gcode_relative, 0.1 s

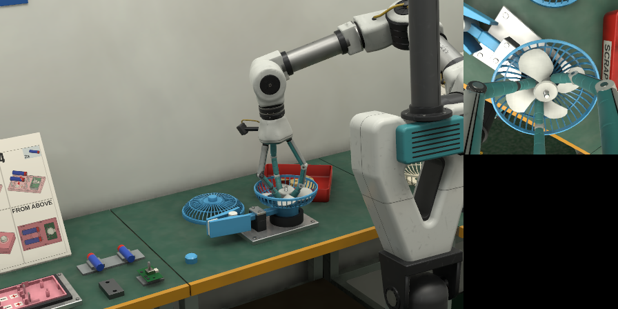R 493 44 887, 0 -12 -99, 26 -96 11, 31, tips 0 -15 198, 23 11 200, -23 10 199. Camera -1064 831 1624, 87 -36 -34, -40 -91 -4

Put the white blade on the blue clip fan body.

G91 G1 X0.0 Y0.0 Z0.0 A0.0 B0.0 C0.0 S33.9
M100 (thumb) 0.0 -1.2 0.2
